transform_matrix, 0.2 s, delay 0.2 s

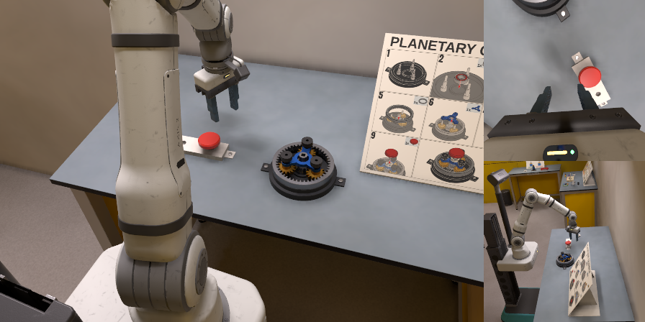R 526 124 90, 0 0 -100, -91 41 0, 52. Camera -187 -273 710, 64 33 -70, 39 -92 -7
matrix: -0.410 -0.912 0.003 0.526 -0.912 0.410 -0.003 0.124 0.002 -0.004 -1.000 0.090; gripper: 0.052

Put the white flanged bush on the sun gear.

matrix: -0.116 -0.993 0.004 0.532 -0.993 0.116 0.000 0.185 -0.001 -0.004 -1.000 0.084
